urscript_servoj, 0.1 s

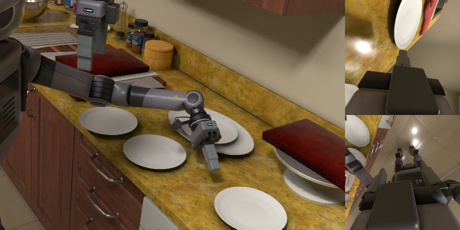R joints 154 -7 -116 58 -20 103 -123, 340 35 424, 0 0 -100, 0 -100 0, 94. L joints 59 33 -38 52 -81 65 -153, 654 245 79, 43 -73 -54, 27 -46 84, 0. Torso joints 420. Camera 569 -841 766, -4 89 -45, 98 12 14
servoj([2.6936, -0.1289, -2.0308, 1.0140, -0.3516, 1.7925, -2.1395]) # right
rq_move(0) # right
servoj([1.0240, 0.5760, -0.6718, 0.9065, -1.4172, 1.1418, -2.6776]) # left
rq_move(255) # left
set_torso([0.420])

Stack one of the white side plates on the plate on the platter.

servoj([0.9800, 0.6143, -0.6758, 1.0110, -1.4529, 1.0547, -2.5642]) # left
rq_move(201) # left
